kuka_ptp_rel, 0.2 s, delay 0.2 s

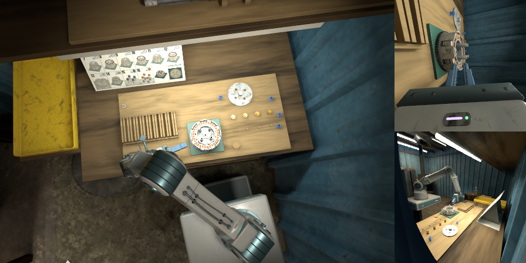R joints -36 55 14 106 -58 96 82, 432 143 99, 17 -95 -25, -1 -25 97, 12. Torso joints 565. Base. Camera 284 122 1128, 18 -5 -98, -23 -97 0

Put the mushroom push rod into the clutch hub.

PTP_REL {A1 2.40, A2 -0.12, A3 1.94, A4 -5.10, A5 4.28, A6 0.35, A7 0.58}
